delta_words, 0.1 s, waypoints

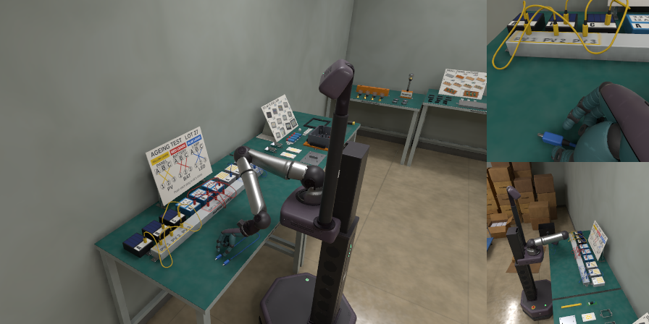R -94 1015 1052, -41 80 -45, -74 0 68, 12, tips 15 28 125, 15 66 125, 6 44 74, -10 40 66, -22 39 60. Base. Camera 1040, 0 47 88, 100 0 0

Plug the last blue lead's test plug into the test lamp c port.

R left 5 down 16 near 5 tipaway 0 close 7t500505500i500496500m500500501r500500500l500500500 B500500500
